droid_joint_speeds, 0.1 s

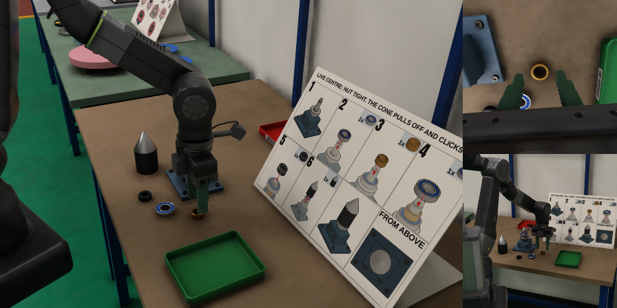R joints 39 31 95 0 55 -16, 364 -326 43, 0 0 -100, -39 -92 0, 45. Torso joints 391. Base. Camera -135 -875 595, 63 58 -51, 68 -74 0

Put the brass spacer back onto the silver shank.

[0.00, 0.07, 0.04, 0.00, -0.11, 0.00, 0.59, -0.001, 0.000, 0.000, 0.00]
